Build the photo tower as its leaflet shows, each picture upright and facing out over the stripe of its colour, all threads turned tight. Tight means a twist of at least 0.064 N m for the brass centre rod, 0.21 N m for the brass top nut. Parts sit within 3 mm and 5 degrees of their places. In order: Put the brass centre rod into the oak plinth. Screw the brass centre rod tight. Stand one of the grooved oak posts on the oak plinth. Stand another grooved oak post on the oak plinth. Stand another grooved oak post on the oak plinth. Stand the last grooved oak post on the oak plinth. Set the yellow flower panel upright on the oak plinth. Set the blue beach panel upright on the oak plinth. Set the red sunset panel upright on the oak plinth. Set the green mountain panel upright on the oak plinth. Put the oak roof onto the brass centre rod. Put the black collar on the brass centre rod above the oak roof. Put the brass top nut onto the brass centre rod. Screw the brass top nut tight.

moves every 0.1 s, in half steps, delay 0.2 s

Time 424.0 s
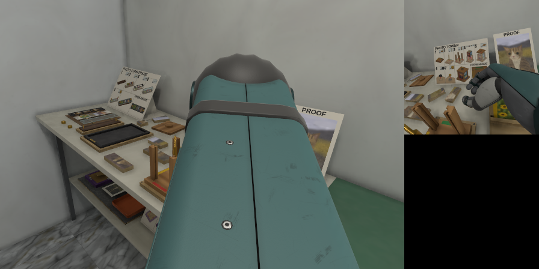C523 R515587439453562563579496562018t516532623i521563625m504565625e510517309

hold
B497500501
B487500505
B472500513
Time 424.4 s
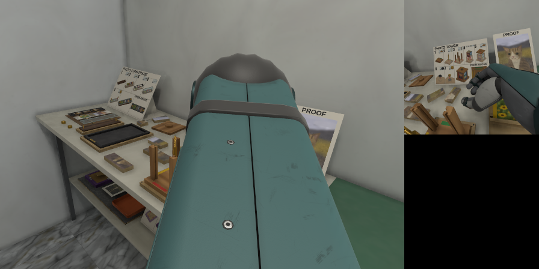C523 R516587439453562563579496562023t515528624i521566625m504566625e510517309

B458499522
R503498497 B448498528
R497500499 B444498528
B448498525
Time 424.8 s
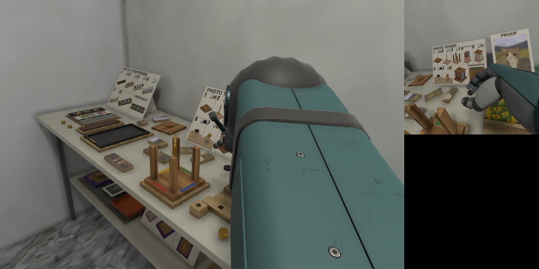C523 R522587434450562561575496566023t515528624i521566625m504566625e521517305

B457498521
B470499514
R496500501
hold
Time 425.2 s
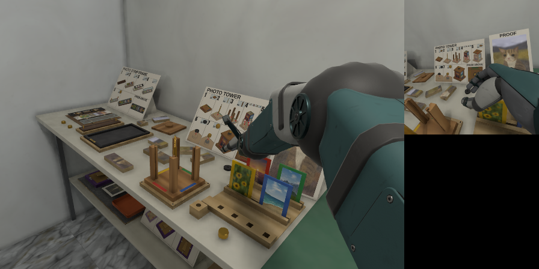C523 R527587431447561558572496570023t515528624i521566625m504566625e534517301

hold
hold
hold
R502500499
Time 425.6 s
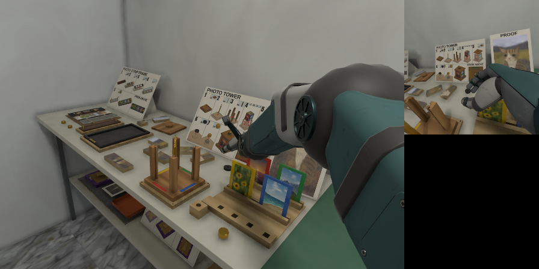C523 R527587431447562558572496570023t515528624i521566625m504566625e535517301

hold
hold
hold
R516510497500502500500
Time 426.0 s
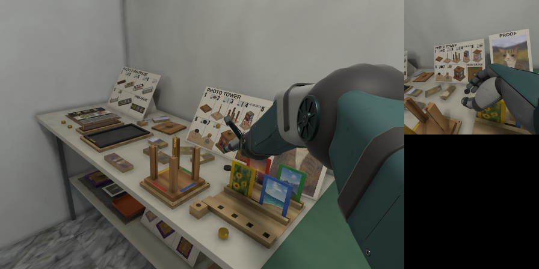C523 R527587431447562558572496570023t515528624i521566625m504566625e535517301

R532522494500504500500
R549536491499506498500
R557544488499508498500
R548546491
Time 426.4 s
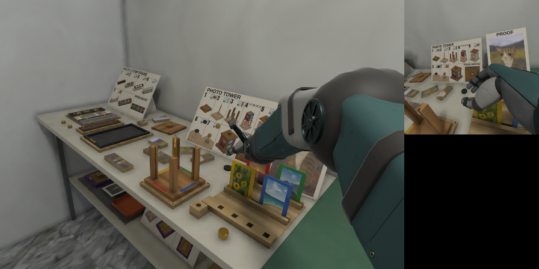C523 R533591430449562559573496568023t515528624i521566625m504566625e537518301

R534544494500504500500
R518540496500502500500
R508534498
R502520499
